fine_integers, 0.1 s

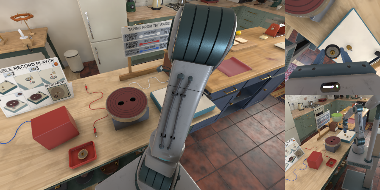R 329 -311 201, 1 0 -100, 62 -78 0, 51. Base. Camera -10 107 735, 57 -37 -73, -55 -84 0
32938,-31055,20145,29654,10338,130,5070,0,0,0

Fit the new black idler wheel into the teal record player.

30480,-33489,18303,29502,10587,34,4070,-2,0,0
